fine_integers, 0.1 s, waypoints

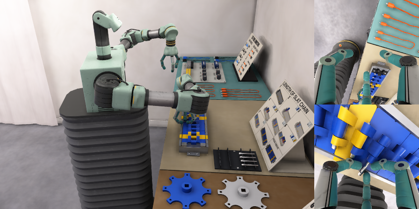R 407 55 38, 0 0 -100, -21 -98 0, 24, tips 0 -21 133, 16 10 132, -17 10 133. L 388 464 213, 0 0 -100, 83 56 0, 72, tips 0 44 146, 38 -22 147, -38 -22 146. Base. Camera 173 -1205 807, 6 89 -45, 100 -9 -4
40658,5473,3796,-31230,3364,-16,2352,0,-2056,13278,1584,993,13163,-1728,1012,13265,38765,46402,21331,-14662,-27750,46,7211,0,4391,14613,3847,-2241,14682,-3783,-2194,14624,0,0,0

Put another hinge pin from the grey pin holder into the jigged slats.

40340,5507,4513,-31203,3344,18,2801,0,-2014,13332,1950,1114,13286,-1846,1096,13280,38811,46444,21307,-14656,-27758,101,7246,0,4412,14619,3823,-2242,14683,-3730,-2160,14625,5,-35,10
